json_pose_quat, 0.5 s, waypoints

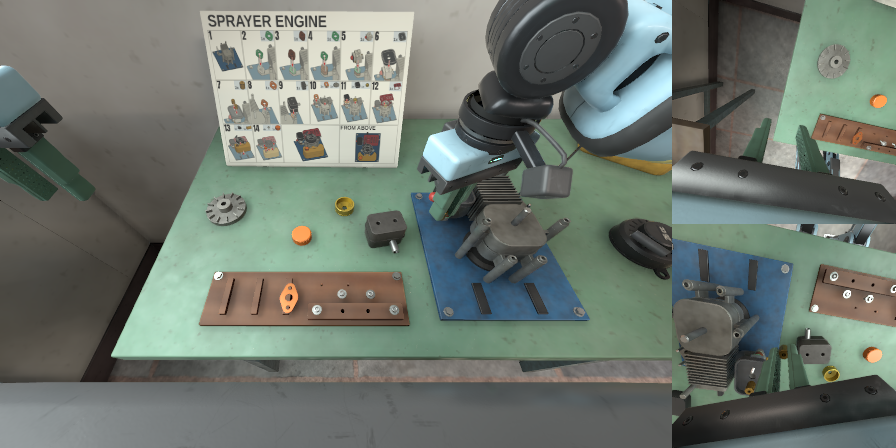R 438 -156 120, 0 1 -100, -39 92 1, 12. L 413 319 187, 0 0 -100, 0 -100 0, 36. Base. Head 0 54. Camera 212 0 397, 58 0 -81, 0 -100 0
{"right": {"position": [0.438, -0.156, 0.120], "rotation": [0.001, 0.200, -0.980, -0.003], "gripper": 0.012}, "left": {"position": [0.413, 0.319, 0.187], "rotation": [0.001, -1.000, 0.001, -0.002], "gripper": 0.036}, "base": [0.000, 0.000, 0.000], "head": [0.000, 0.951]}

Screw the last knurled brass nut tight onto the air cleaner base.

{"right": {"position": [0.487, -0.197, 0.126], "rotation": [0.001, 0.258, -0.966, 0.000], "gripper": 0.000}, "left": {"position": [0.413, 0.319, 0.188]}}
